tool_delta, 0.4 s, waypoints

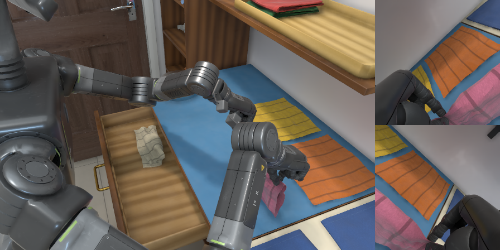R 216 559 500, 6 100 3, 89 -7 46, 0, tips 16 34 125, 18 48 125, 6 45 63, -10 43 56, -22 41 51. L 148 560 692, 7 100 2, -98 7 -21, 0, tips 16 -34 124, 17 -49 125, 7 -45 63, -11 -43 56, -22 -42 51. Base. Camera 1470, -2 61 79, 100 3 0

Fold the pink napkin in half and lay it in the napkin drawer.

R500500501500500500500t500512496i501490496m500500501r500500500l501500500 L500500500500501500500t500491497i501507497m500500501r500500500l500500500 B500500500
